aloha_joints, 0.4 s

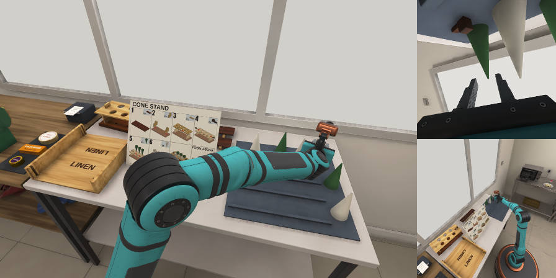R joints 45 18 96 109 26 -117, 791 -610 124, 91 -33 -25, 34 94 0, 38. Camera -16 -319 700, 77 18 -61, 24 -97 1
[0.794, 0.321, 1.676, 1.897, 0.455, -2.046, 0.35]

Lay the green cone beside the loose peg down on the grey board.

[0.789, 0.339, 1.672, 1.936, 0.454, -2.086, 0.35]
